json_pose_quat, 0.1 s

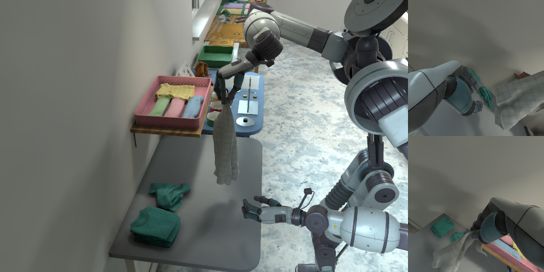R 561 104 1268, 16 13 -98, 97 14 18, 0, tips 21 49 154, 30 64 155, 6 61 154. L 429 279 919, 63 -73 -26, -76 -65 -1, 32, tips 21 -32 153, 30 -85 155, 6 -85 155. Base. Camera 456 1285 1892, 13 -82 -56, -99 -15 -1
{"right": {"position": [0.561, 0.104, 1.268], "rotation": [0.017, 0.646, 0.756, 0.102], "gripper": 0.000, "thumb": [0.021, 0.049, 0.154], "index": [0.030, 0.064, 0.155], "middle": [0.006, 0.061, 0.154]}, "left": {"position": [0.429, 0.279, 0.919], "rotation": [0.252, 0.719, -0.334, 0.556], "gripper": 0.032, "thumb": [0.021, -0.032, 0.153], "index": [0.030, -0.085, 0.155], "middle": [0.006, -0.085, 0.155]}, "base": [0.000, 0.000, 0.000]}

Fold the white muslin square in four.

{"right": {"thumb": [0.025, 0.083, 0.139], "index": [0.029, 0.039, 0.144], "middle": [0.007, 0.053, 0.149]}, "left": {"index": [0.030, -0.084, 0.154], "middle": [0.006, -0.084, 0.154]}}
